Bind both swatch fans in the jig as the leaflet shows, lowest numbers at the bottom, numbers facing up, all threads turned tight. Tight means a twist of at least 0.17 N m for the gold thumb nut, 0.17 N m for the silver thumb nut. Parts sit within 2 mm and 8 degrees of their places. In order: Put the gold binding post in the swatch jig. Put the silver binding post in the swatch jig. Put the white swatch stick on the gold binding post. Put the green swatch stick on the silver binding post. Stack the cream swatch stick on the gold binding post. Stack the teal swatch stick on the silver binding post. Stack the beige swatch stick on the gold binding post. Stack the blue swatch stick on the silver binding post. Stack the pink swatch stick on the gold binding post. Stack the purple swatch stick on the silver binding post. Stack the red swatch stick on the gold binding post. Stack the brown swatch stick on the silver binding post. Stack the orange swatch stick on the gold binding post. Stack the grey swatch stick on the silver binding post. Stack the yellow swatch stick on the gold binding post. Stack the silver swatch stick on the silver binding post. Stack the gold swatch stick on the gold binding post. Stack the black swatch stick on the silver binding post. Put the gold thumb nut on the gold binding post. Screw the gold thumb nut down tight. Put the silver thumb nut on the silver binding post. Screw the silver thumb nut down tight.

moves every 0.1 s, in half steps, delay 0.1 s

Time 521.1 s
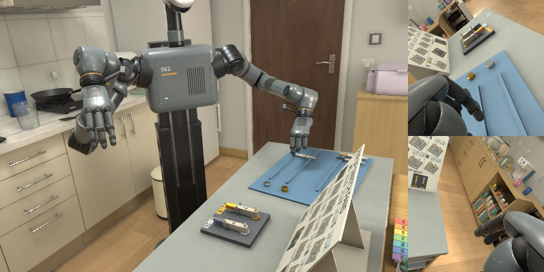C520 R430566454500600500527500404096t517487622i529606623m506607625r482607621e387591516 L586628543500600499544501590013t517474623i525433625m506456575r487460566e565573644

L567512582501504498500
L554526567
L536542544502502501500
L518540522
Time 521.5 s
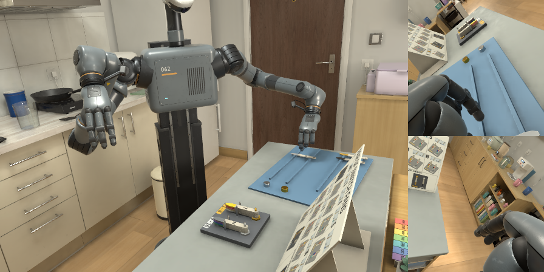C520 R430566454500600500527500404096t517487622i529606623m506607625r482607621e387591516 L599632559500600499546501589013t517474623i525433625m506456575r487460566e560570648

L507520508
L500504500501500498500
hold
hold
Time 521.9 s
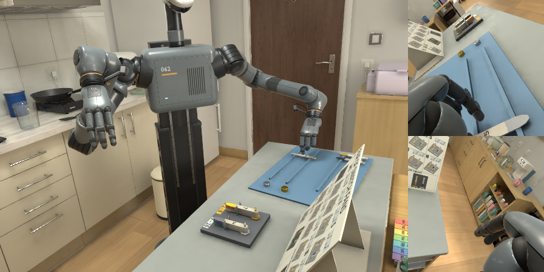C520 R430566454500600500527500404096t517487622i529606623m506607625r482607621e387591516 L600636561500600500546500589013t517474623i525433625m506456575r487460566e560571648

L500516500
L500530500
L500530500
L500522500
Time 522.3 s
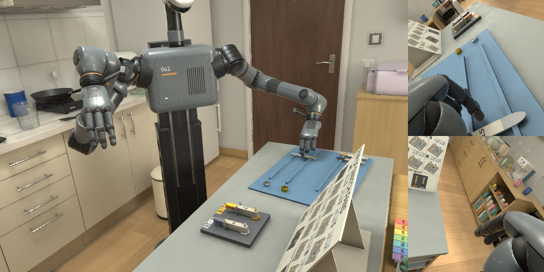C520 R430566454500600500527500404096t517487622i529606623m506607625r482607621e386591516 L600640561500600500546500589013t517474623i525433625m506456575r487460566e560572647

L500512500
hold
hold
Lt500498500i500502500
Lt500495500i499504500
